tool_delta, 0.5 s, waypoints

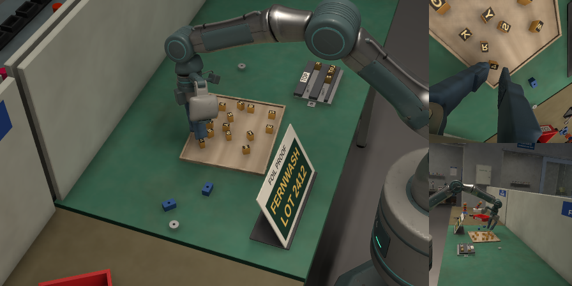R -67 1165 1217, 13 95 -27, 34 -30 -89, 22. Base. Camera 1225, -2 70 71, 100 3 0

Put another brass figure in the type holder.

R494496512500497504500 B500500500
